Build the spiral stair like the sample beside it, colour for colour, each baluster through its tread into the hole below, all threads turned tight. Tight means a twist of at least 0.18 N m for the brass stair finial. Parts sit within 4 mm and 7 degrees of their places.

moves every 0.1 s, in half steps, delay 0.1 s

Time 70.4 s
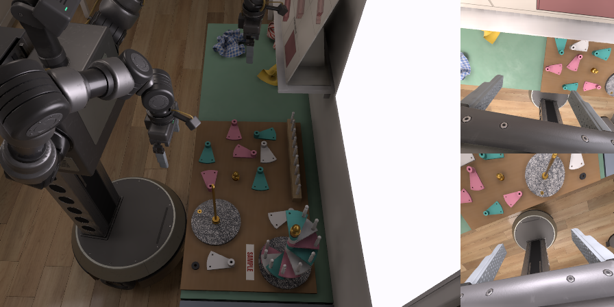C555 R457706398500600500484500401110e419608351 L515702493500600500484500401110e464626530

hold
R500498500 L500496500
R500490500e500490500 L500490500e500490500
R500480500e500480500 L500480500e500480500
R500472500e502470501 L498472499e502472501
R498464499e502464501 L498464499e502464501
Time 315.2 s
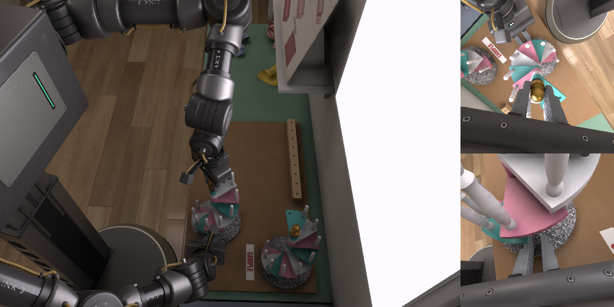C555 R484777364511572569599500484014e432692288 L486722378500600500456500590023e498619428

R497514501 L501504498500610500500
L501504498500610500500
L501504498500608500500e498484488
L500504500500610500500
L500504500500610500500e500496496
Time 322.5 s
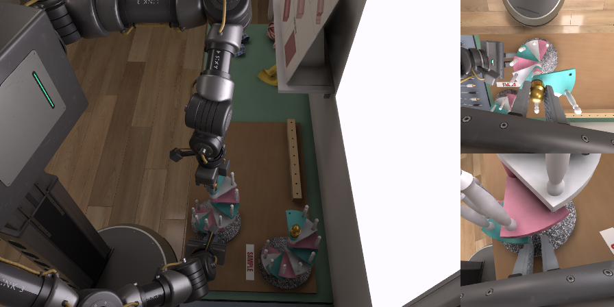C555 R484777364511571569599500484014e432691289 L486722378500600500545500589023e498617427

L503502499500608500500
L501502498498608499500
L501502498498610499500e500500500
L501502498500608500500
L501502498500608500500
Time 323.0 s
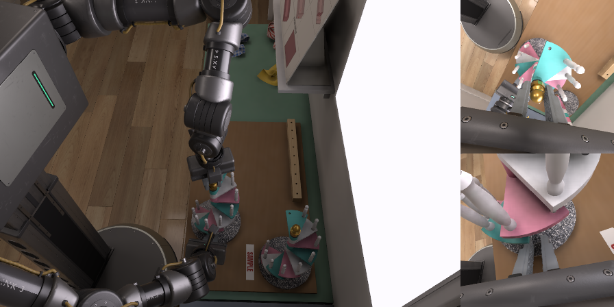C555 R484777364511571569599500484014e432691289 L486722378500600500600500508023e497615425

L501502498500608500500e501506503
L501502498500608500500
L501502498500610500500
R497512501 L501502498500610500500
L501502498500608500500
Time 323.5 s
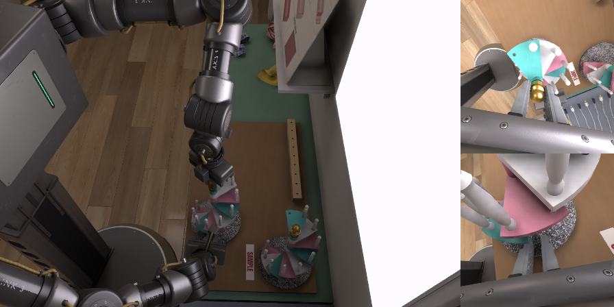C555 R484777364511571569599500484014e432691289 L486722378500600500559500420023e497614424

L501502498500602500500
L501502498500578500500
L501500498500548500512
L501500498500510500500
L501500498500474500500
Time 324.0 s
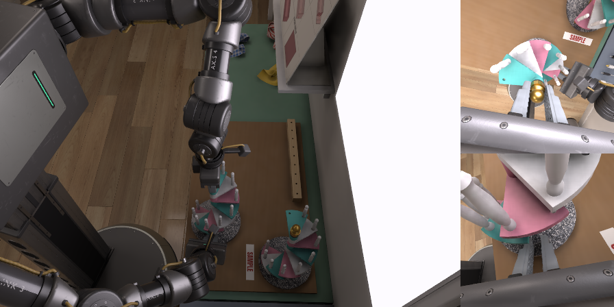C555 R484777364511571569599500484014e432691289 L486722378500600500495500400032e497612423

L502502501500434500500
R497514501 L504502502500406500500e503512510
L504502502500394500500
L502500501500394500500
L502502501500392500500
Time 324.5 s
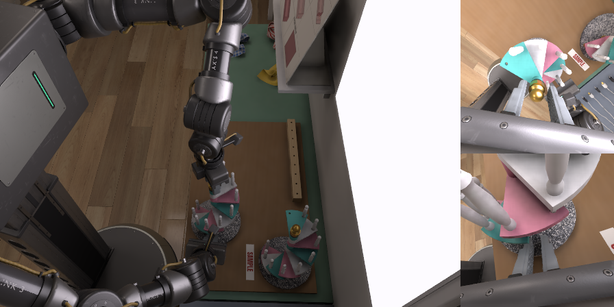C555 R484777364511571569599500484014e432691289 L486722378500600500563500422035e497616425

L502502501500392500500e503512510
L502500501500392500500
L502500501500392500500
L502502501500392500500
L503502499500394500500e503512510
